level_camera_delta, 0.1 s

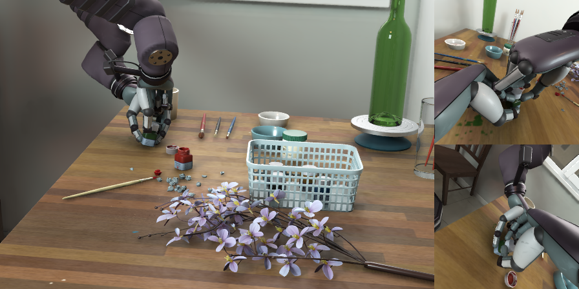R -135 440 1482, -1 100 8, -10 -8 99, 4, tips 17 28 121, 17 56 122, 7 38 65, -9 37 58, -23 35 52. L -123 457 1488, 11 63 -77, -99 0 -14, 13, tips 20 -16 139, 14 -50 143, 7 -37 66, -9 -36 58, -23 -36 52. Camera 473, 1 30 95, 100 -4 0

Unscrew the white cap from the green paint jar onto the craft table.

R501501500500500500496t499506498i501493497m500500500r500500500l500500500 L499502499500500500487t495470492i506532481m500501501r500500500l500500500
